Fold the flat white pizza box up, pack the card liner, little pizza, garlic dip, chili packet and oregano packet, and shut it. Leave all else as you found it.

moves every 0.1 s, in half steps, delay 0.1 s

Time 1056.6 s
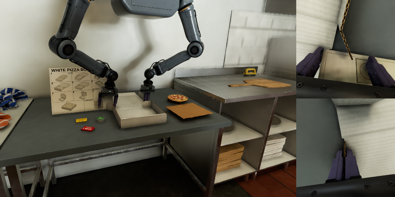C518 R498612570492600497408491463008e574511546 L432609537482598501411485456094e400509471

R550514525
hold
hold
hold
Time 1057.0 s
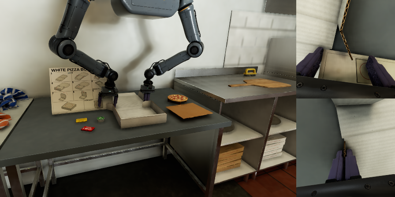C518 R498612571492600497408491463008e574511546 L432609537482598501412484456094e400509471

hold
hold
hold
hold
hold
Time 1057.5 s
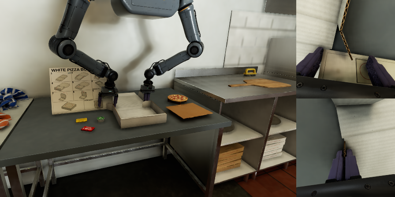C518 R498612571492600497408491463008e574511546 L432609537482598501411485456094e400509471

hold
hold
hold
hold
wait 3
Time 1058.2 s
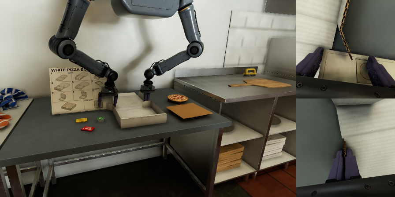C518 R498612571492600497408491463008e574511546 L432609537482598501411485456094e400509471

hold
hold
hold
hold
hold
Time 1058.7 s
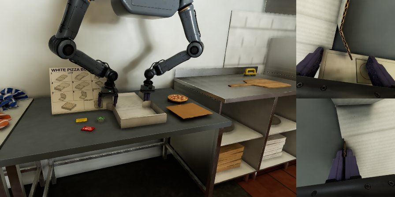C518 R498612571492600497408491463008e574511546 L432609537482598501411485456094e400509471

hold
hold
hold
hold
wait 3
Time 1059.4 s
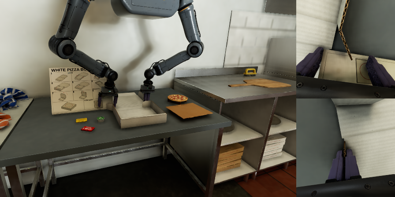C518 R498612571492600497408491463008e574511546 L432608537482598501411484456094e400509471

hold
hold
hold
hold
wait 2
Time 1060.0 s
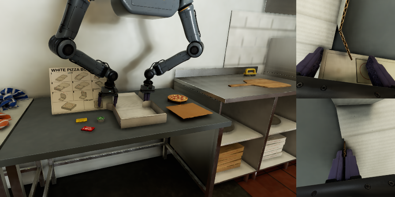C518 R498612571492600497408491463008e574511546 L432608537482598501411485456094e400509471

hold
hold
hold
hold
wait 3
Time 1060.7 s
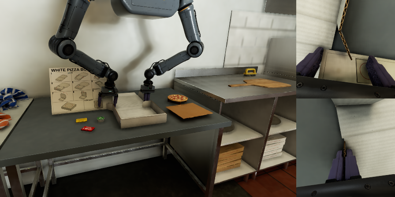C518 R498612571492600497408491463008e574511546 L432608537482598501411484456094e400509471

hold
hold
hold
hold
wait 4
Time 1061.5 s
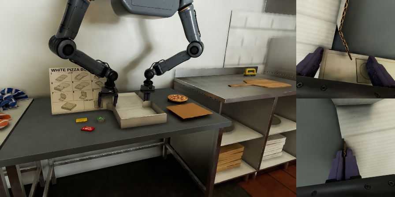C518 R498612571492600497408491463008e574511546 L432608537482598501411484456094e400509471

hold
L442512469
hold
hold
hold
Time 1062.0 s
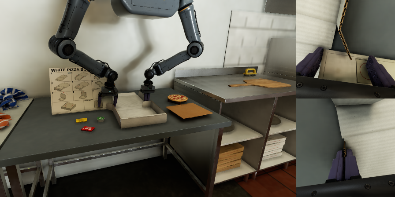C518 R498612571492600497408491463008e574511546 L432608537482598501411485456094e400509471

hold
hold
hold
hold
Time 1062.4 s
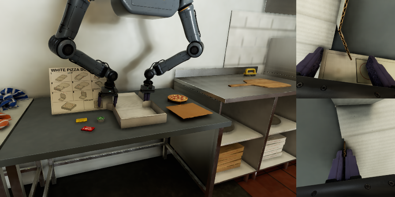C518 R498612571492600497408491463008e574511546 L432608537482598501411485456094e399509471

hold
hold
hold
hold
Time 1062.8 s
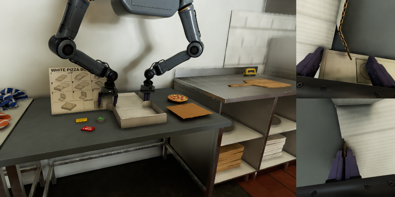C518 R498612571492600497408491463008e574511546 L432608537482598501411484456094e399509471

hold
hold
hold
hold
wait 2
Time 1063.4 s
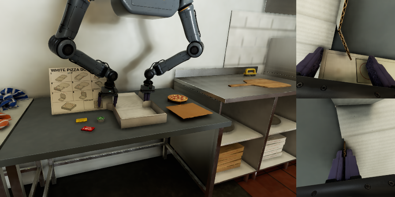C518 R498612571492600497408491463008e574511546 L432608537482598501411485456094e399509471

hold
hold
hold
hold
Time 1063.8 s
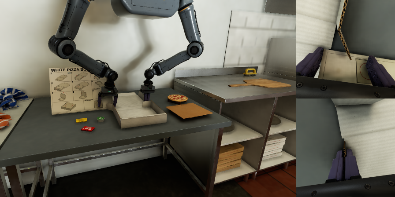C518 R498612571492600497408491463008e574511546 L432608537482598501411485456094e399509471

hold
hold
hold
hold
